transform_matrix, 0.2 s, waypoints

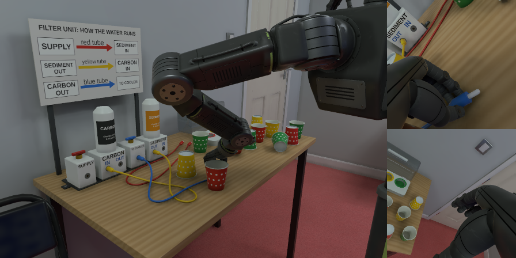R 380 -378 573, 0 0 -100, 100 0 0, 81, tips 13 -10 103, 18 89 104, 3 90 105, -11 90 102, -24 88 86. L 382 210 13, 1 -1 -100, -98 -18 -1, 8, tips 11 -27 104, 22 -47 106, 5 -48 105, -8 -35 48, -18 -34 44. Base. Camera -306 743 418, 81 -52 -27, -54 -84 1
right matrix: 0.000 1.000 -0.002 0.380 1.000 0.000 0.001 -0.378 0.001 -0.002 -1.000 0.573; gripper: 0.081; thumb: 0.013 -0.010 0.103; index: 0.018 0.089 0.104; middle: 0.003 0.090 0.105; ring: -0.011 0.090 0.102; little: -0.024 0.088 0.086
left matrix: 0.180 -0.984 0.011 0.382 -0.984 -0.180 -0.006 0.210 0.008 -0.009 -1.000 0.013; gripper: 0.008; thumb: 0.011 -0.027 0.104; index: 0.022 -0.047 0.106; middle: 0.005 -0.048 0.105; ring: -0.008 -0.035 0.048; little: -0.018 -0.034 0.044
base: 0.000 0.000 0.000

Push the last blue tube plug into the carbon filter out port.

right matrix: 0.000 1.000 -0.001 0.380 1.000 0.000 0.002 -0.378 0.002 -0.001 -1.000 0.573
left matrix: 0.237 -0.972 0.003 0.397 -0.971 -0.237 -0.017 0.213 0.017 0.001 -1.000 0.049; gripper: 0.000; thumb: 0.016 -0.050 0.095; index: 0.017 -0.035 0.100; middle: 0.004 -0.037 0.100; ring: -0.009 -0.036 0.047; little: -0.018 -0.035 0.043
